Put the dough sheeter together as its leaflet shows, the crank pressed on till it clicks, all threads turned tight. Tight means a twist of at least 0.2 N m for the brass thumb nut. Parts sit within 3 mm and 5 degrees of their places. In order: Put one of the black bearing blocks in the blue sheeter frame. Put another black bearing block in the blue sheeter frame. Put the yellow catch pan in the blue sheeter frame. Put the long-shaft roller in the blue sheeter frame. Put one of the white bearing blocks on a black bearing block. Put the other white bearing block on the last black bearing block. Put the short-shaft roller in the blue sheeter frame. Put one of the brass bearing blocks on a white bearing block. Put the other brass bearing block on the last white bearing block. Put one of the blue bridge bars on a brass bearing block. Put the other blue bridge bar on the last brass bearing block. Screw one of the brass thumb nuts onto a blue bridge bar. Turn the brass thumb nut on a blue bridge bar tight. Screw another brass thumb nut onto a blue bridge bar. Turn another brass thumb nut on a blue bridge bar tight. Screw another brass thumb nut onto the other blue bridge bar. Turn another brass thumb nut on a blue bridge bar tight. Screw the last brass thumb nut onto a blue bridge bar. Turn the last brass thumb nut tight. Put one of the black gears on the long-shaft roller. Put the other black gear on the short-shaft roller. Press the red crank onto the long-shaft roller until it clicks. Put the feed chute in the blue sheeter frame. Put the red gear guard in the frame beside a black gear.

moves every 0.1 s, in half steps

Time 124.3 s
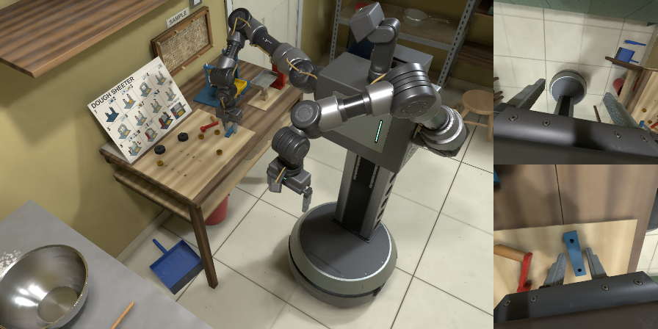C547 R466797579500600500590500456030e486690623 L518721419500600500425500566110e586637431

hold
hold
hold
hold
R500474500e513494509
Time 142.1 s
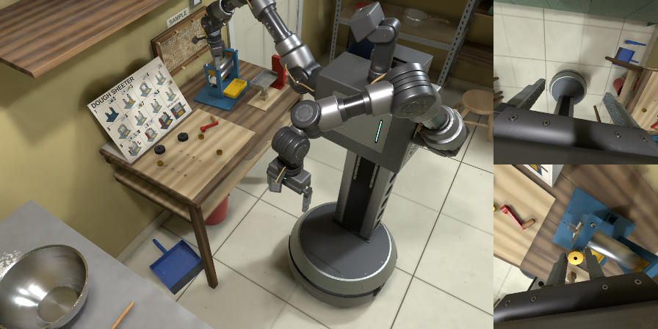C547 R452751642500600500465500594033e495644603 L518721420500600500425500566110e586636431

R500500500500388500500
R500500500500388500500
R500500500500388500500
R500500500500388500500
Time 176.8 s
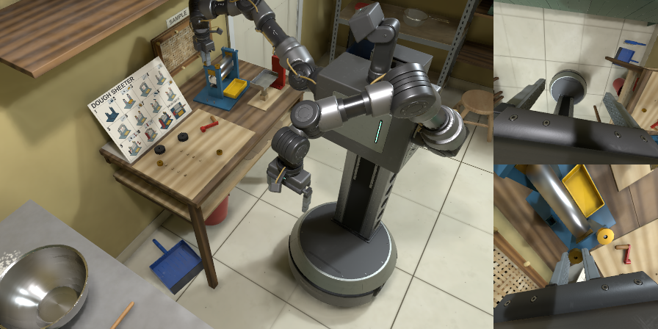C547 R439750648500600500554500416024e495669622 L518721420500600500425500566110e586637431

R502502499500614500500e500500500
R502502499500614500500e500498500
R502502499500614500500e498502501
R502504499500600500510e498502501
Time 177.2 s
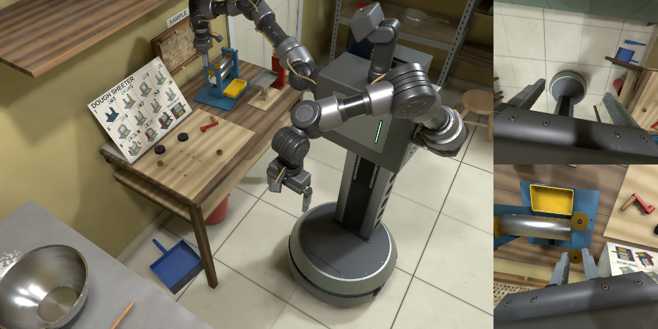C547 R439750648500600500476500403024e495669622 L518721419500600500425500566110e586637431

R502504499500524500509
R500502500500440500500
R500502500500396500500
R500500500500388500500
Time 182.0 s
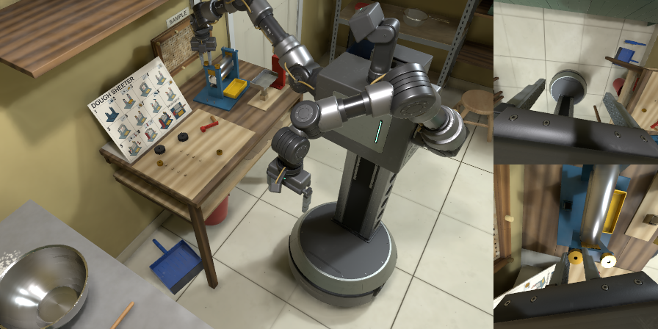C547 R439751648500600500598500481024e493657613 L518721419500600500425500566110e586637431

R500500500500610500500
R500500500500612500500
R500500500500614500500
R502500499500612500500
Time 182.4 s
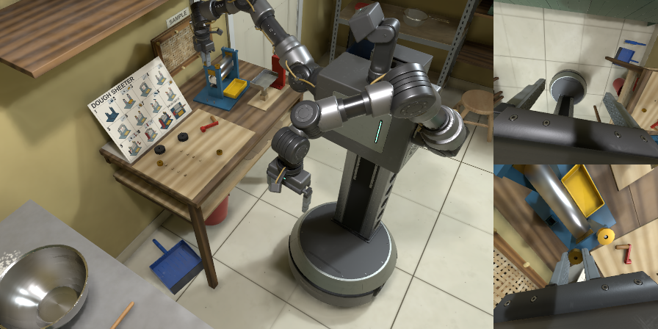C547 R439751648500600500554500416024e494662617 L518721419500600500425500566110e586637431

R502500499500614500500
R502500499500612500500
R502500499500612500500
R502500499500606500500
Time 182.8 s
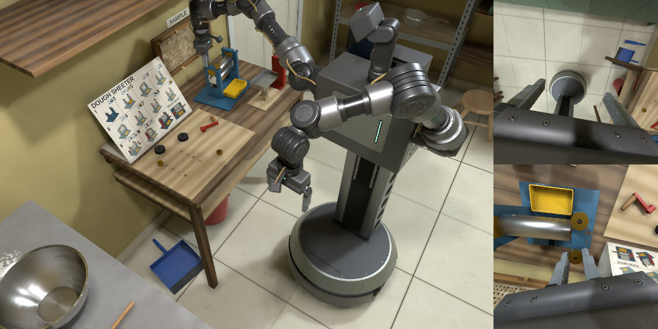C547 R439751648500600500475500403024e495668621 L518721420500600500425500566110e586637431

R502500499500568500500
hold
R502500499500504500500
hold
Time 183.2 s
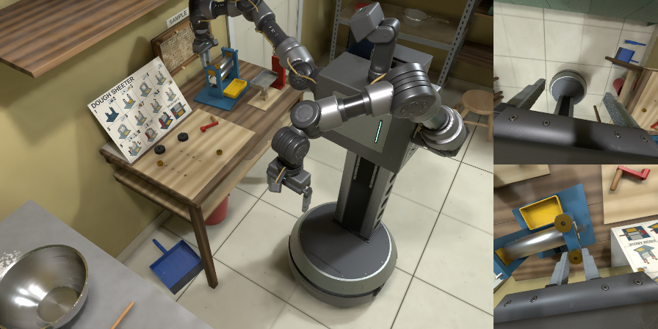C547 R439751648500600500447500415024e495670623 L518721419500600500425500566110e586637431

hold
R502500499500456500510
R502500499500412500509
R500500500500392500500e496468479
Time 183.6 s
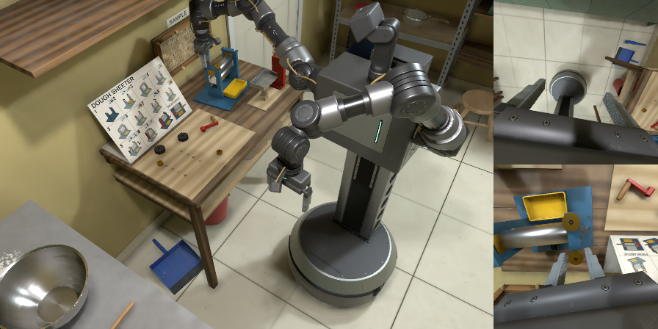C547 R439751648500600500474500403034e495668622 L518721420500600500425500566110e586637431

R500498500500392500500
R500498500500394500500
R500498500500394500500
R500498500500394500500
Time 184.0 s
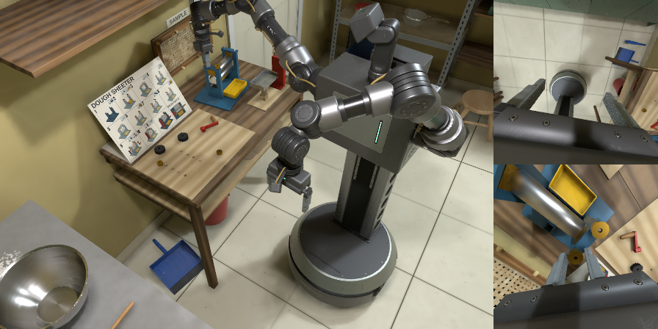C547 R439751648500600500550500414033e494662617 L518721419500600500425500566110e586637431

R500498500500394500500
R500498500499396503500
R502500499498396501500
R500498500500394500500
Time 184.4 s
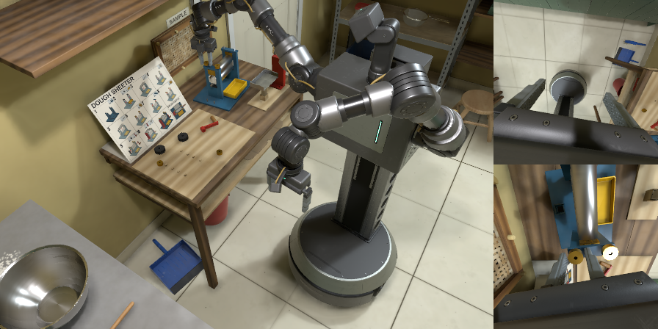C547 R439751648500600499596500473033e493658613 L518721419500600500425500566110e586637431

R500498500500392500500
R500500500501394502500
R500500500501394502500
R502498499500394500500
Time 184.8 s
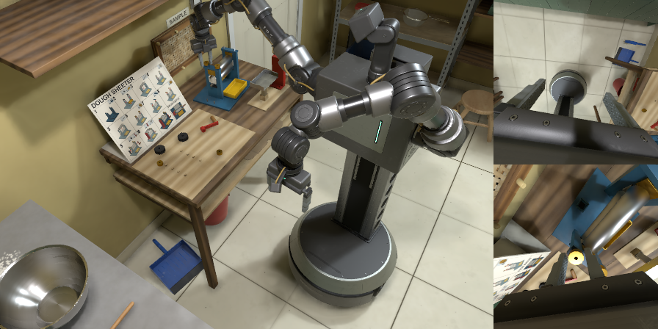C547 R439751648500600500587500549033e490655609 L518721419500600500425500566110e586637431

R502498499500394500500
R500498500498396501500
R500498500500394500500
R500500500500394500500
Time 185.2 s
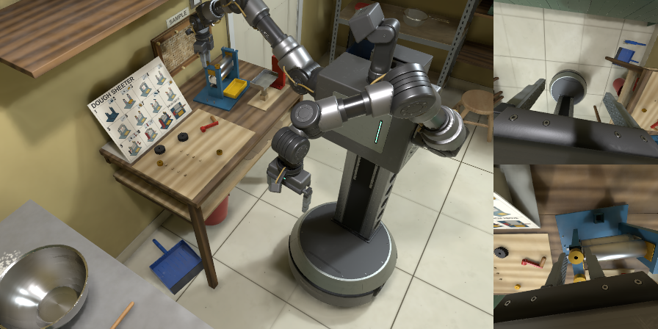C547 R439751648500600500528500596033e487654605 L518721420500600500425500566110e586637431

R500500500500394500500
R500500500498394501500
R500498500498394501500
R500498500500394500500
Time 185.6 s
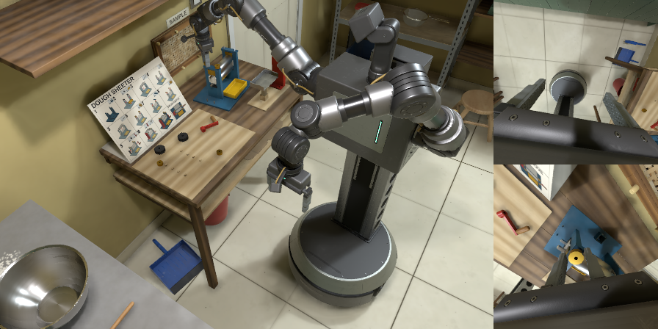C547 R439751648500600499453501588033e484654601 L518721419500600500425500566110e586637431

R501500502500394500500
R500500500500394500500
R500500500500410500483
R502500499500482500500
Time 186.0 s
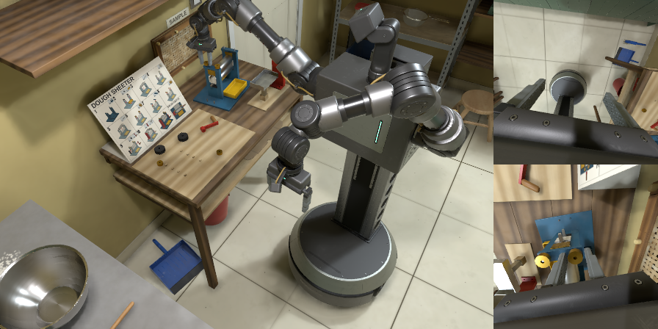C547 R439751648500600500405500533033e480656598 L518721419500600500425500566110e586637431

R502500499498564501500
R500498500498604501500
R500498500500614500500
R500498500500614500500
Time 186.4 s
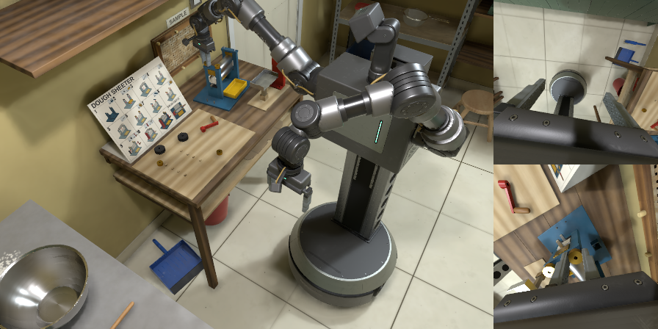C547 R439751648500600500440500580024e483654601 L518721419500600500425500566110e586637431

R500498500500614500500
R500498500500612500500
R500498500500612500490
R500498500500612500500e514500515
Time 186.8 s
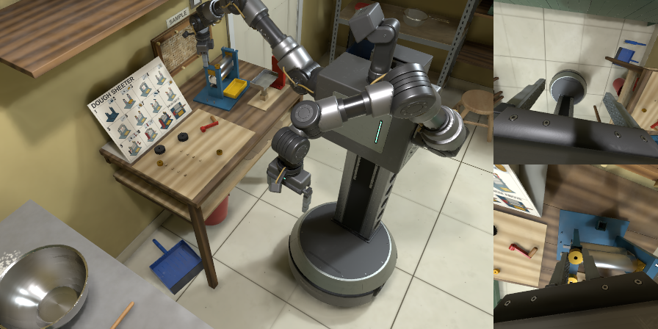C547 R439751648500600500519500598024e487654605 L518721419500600500425500566110e586637431

R500498500500614500500
R500498500500614500500
R500498500500612500500
R500498500500610500500
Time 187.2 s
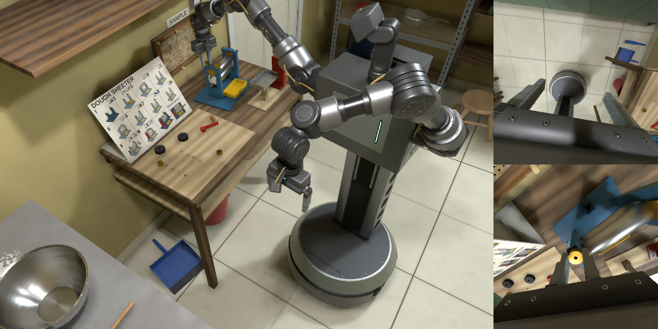C547 R439751648500600499585500553024e490655609 L518721420500600500425500566110e586637431

R500498500500612500500
R500498500500612500500
R500498500500614500500
R500498500500614500500
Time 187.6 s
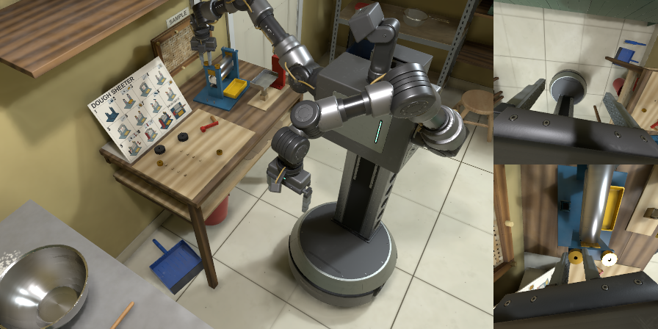C547 R439751648500600499596500474024e493658614 L518721420500600500425500566110e586637431

R500498500500612500500
R500498500500612500500
R500498500500614500500
R502498499500612500500
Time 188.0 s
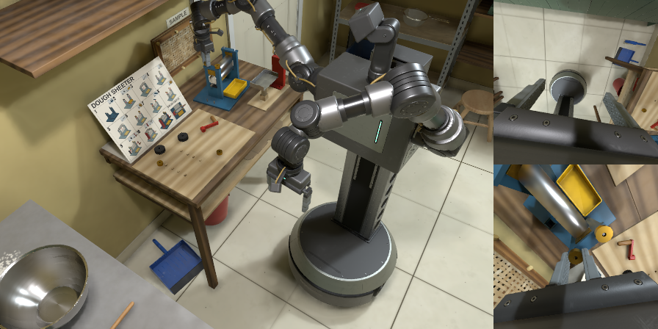C547 R439751648500600500546500411024e495663618 L518721420500600500425500566110e586637431

R502498499500612500500e499520513
R502498499500614500500
R502498499500612500500
R502498499500612500500e500520512
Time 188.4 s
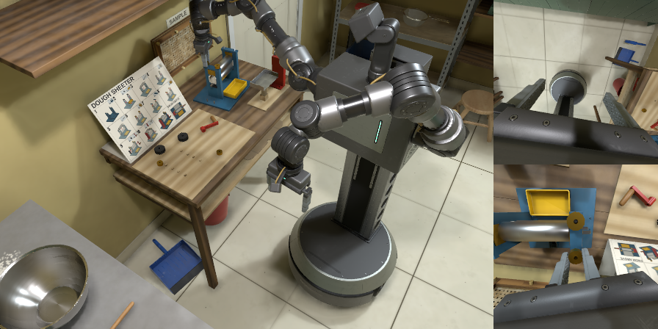C547 R439751648500600500466500406024e495668622 L518721420500600500425500566110e586637431

R502498499500610500500
R502498499500612500500e497506502
R502498499500604500500
R502498499500566500500
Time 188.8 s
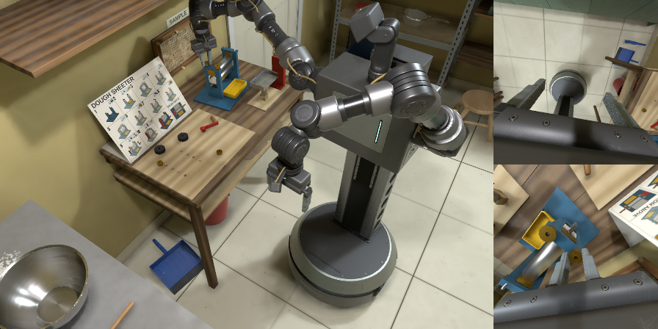C547 R439751648500600500409500459024e495671623 L518721419500600500425500566110e586637431

R502496499500526500500
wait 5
R502494499
hold
hold
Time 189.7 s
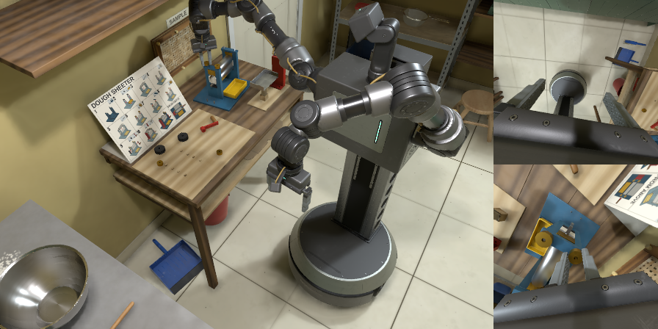C547 R439751648500600500405500469024e495671623 L518721420500600500425500566110e586637431

R502494499500454500510
R502494499500408500509
R502494499500388500500e497466481
R502498499500388500500
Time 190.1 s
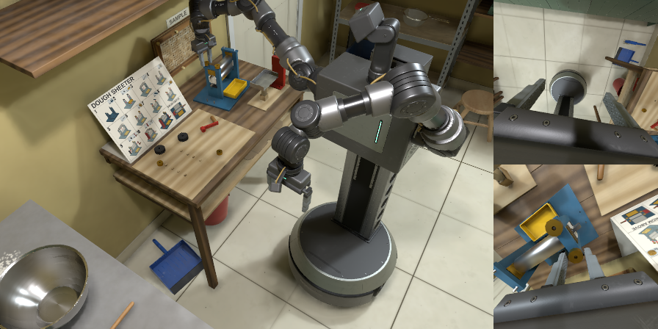C547 R439750648500600500433500425033e495667621 L518721419500600500425500566110e586637431

R502500499500390500500
R500500500500386500500
R500500500500386500500
R502498499500388500500
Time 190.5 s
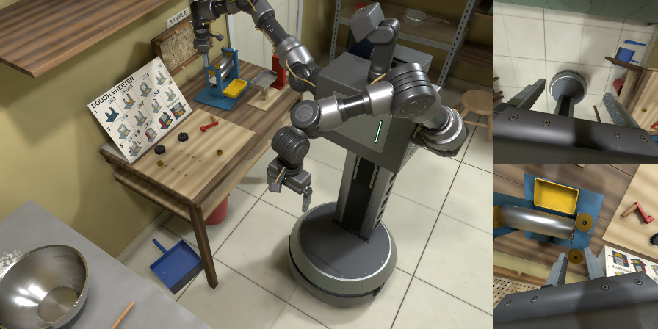C547 R439751648500600500508500400033e494662617 L518721420500600500425500566110e586637431

R502498499500388500500
R500498500500388500500
R500500500500388500500
R500500500500390500500e491478475
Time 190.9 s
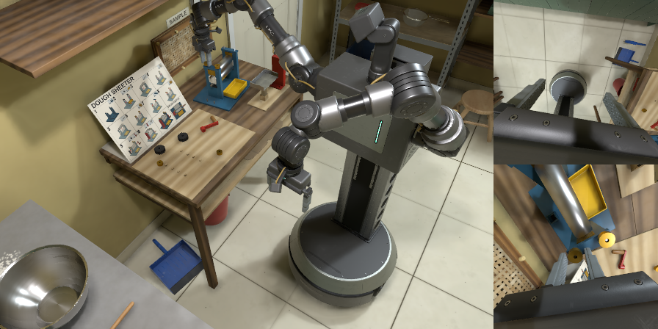C547 R439751648500600500578500438033e493658613 L518721419500600500425500566110e586637431

R500500500500388500500
R501498502500388500500
R502498499498386501500
R500498500498388501500
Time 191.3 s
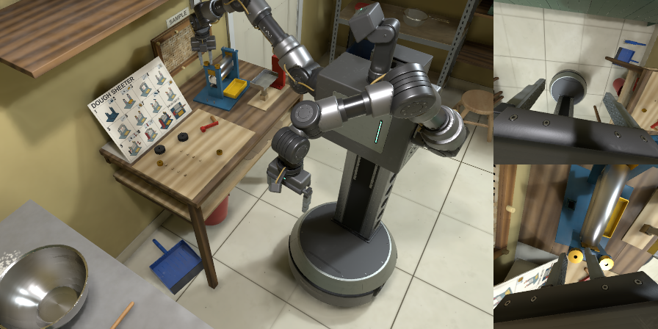C547 R439751648501600500599499515033e490654608 L518721419500600500425500566110e586637431

R500500500501388502500
R500500500501388502500
R500498500500388500500
R500498500500390500500
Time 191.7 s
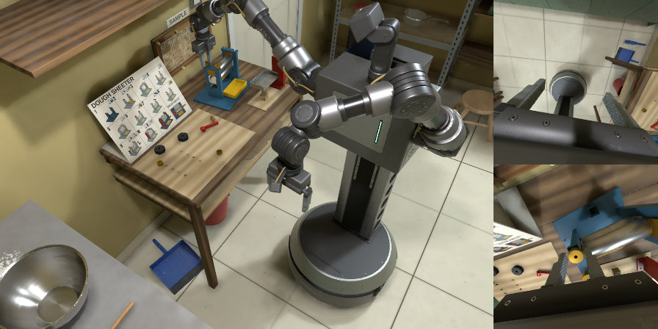C547 R439750648500600500556500583033e487653604 L518721419500600500425500566110e586637431

R500500500500388500500
R500500500498388501500
R500500500498388501500
R503498501500388500500e476510480
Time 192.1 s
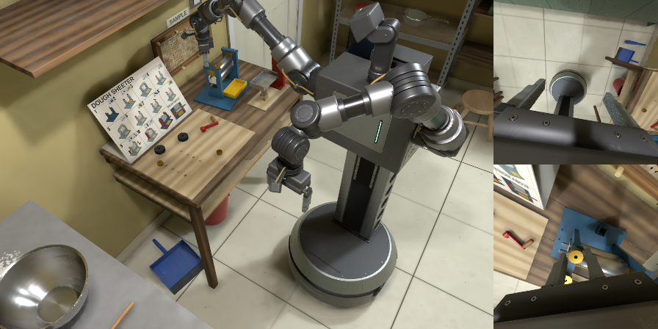C547 R439751648500600499478500598033e483654600 L518721420500600500425500566110e586637431

R502498499500388500500
R500500500500390500500
R500502500500388500500
R500500500500404500483
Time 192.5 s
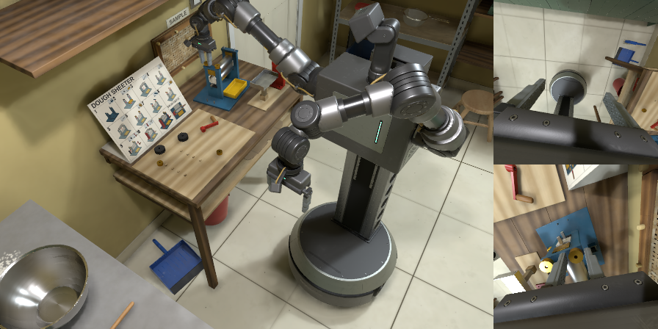C547 R439751648500600500414500550033e478657596 L518721419500600500425500566110e586637431

R500498500500480500500
R502500499498564501500
R502500499498606501500
R500500500500614500500
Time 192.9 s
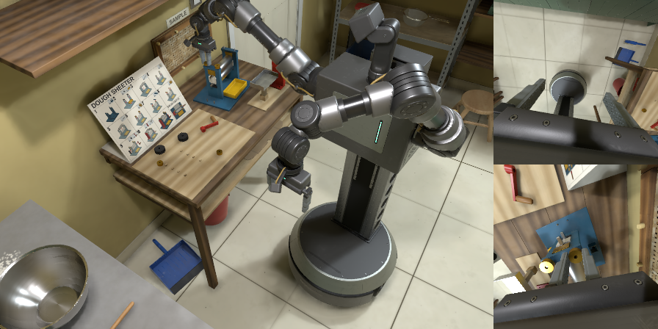C547 R439751648500600500427500568024e479656598 L518721419500600500425500566110e586637431

R500500500500614500500
R500500500500614500500
R502500499500612500500
R502500499500612500500
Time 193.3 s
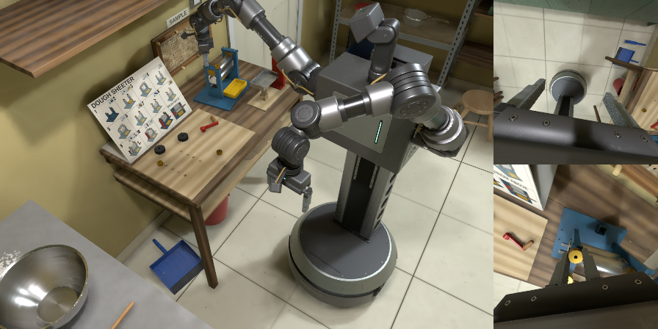C547 R439751648500600500501500600024e484654601 L518721419500600500425500566110e586637431

R502500499500612500500
R502500499500614500500
R502500499500612500500
R502500499500612500500
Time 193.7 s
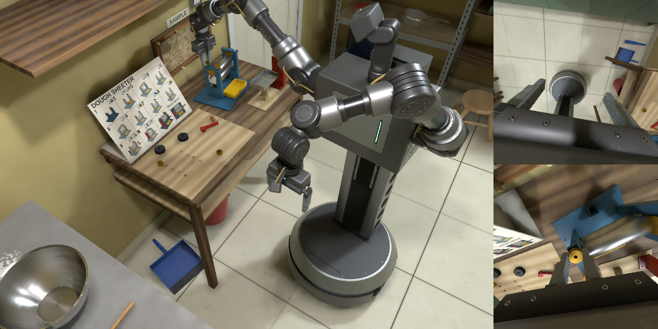C547 R439751648500600500574500567024e488654605 L518721420500600500425500566110e586637431

R502500499500612500500
R502500499500612500500
R502500499500614500500e512508519
R502500499500612500500
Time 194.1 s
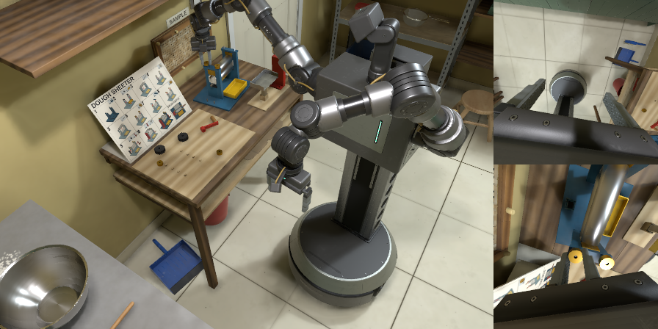C547 R439751648500600499600500492024e491655610 L518721420500600500425500566110e586637431

R502500499500614500500
R502500499500614500500
R502500499500612500500
R502500499500612500500
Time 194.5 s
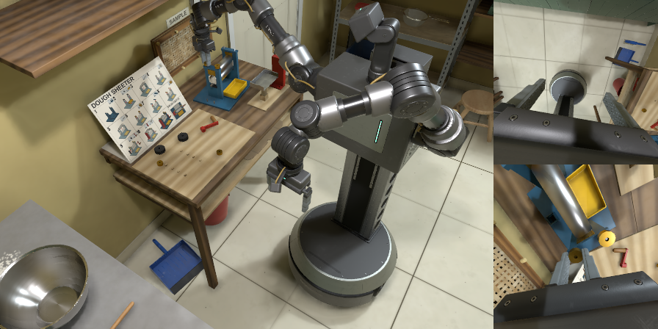C547 R439751648500600499561500421024e493659614 L518721420500600500425500566110e586637431

R502500499500612500500
R502500499500614500500
R502500499500612500500e503522517
R502500499500612500500
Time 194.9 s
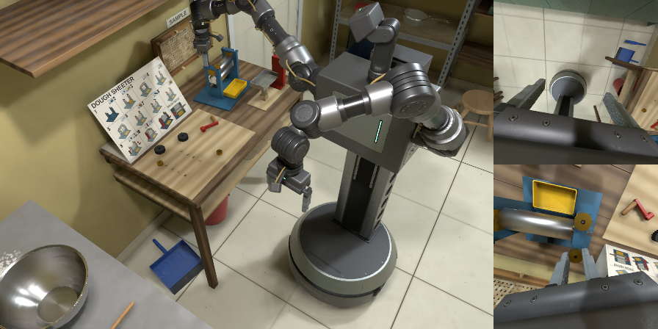C547 R439751648500600499483499401024e495663619 L518721420500600500425500566110e586637431

R502500499500610500500
R502500499500614500500
R502500499500614500500
R502500499500604500500
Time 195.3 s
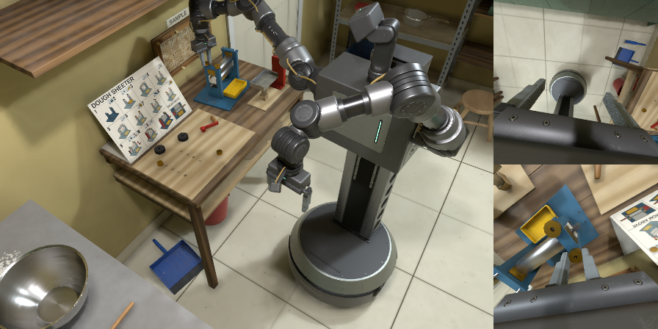C547 R439751648500600500417500445024e495669622 L518721420500600500425500566110e586637431

R502500499500566500500
R502500499500526500500
hold
hold
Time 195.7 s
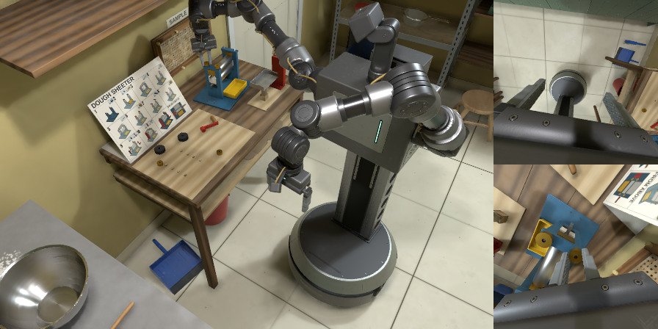C547 R439751648500600500404500472024e495672623 L518721420500600500425500566110e586637431

R502500499500454500510e499484491
R502500499500408500509
R502500499500388500500
R500500500500386500500
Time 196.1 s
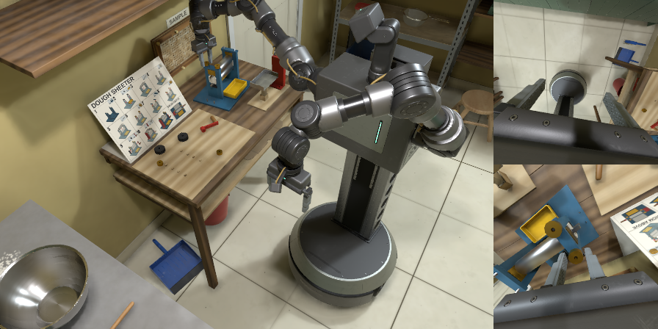C547 R439751648500600500431500428033e495668621 L518721419500600500425500566110e586637431

R500500500500388500500
R501500502500388500500
R500498500500388500500
R500498500500386500500e495470477
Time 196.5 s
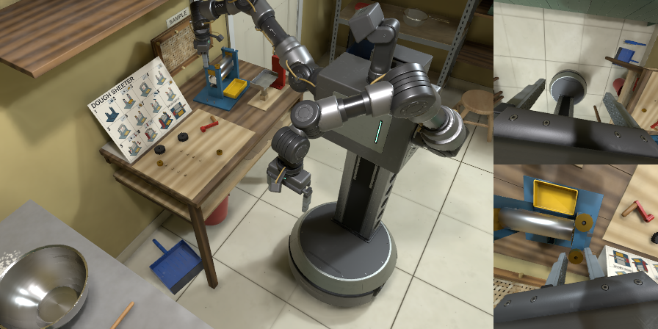C547 R439751648500600500506499400033e494663618 L518721420500600500425500566110e586637431

R500498500500388500500
R500500500501388502500
R502502499498388501500
R501498502500388500500
